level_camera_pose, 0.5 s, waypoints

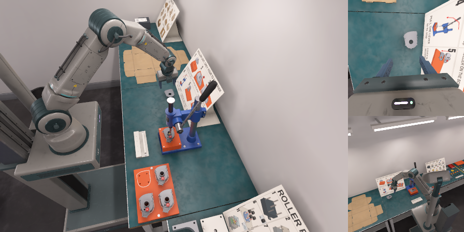R -22 736 851, -1 97 23, 95 -6 31, 74. Camera 888, 2 77 64, 100 -2 0
R494684463499597523595494531074

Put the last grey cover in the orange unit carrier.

R498707479499600500595501532074
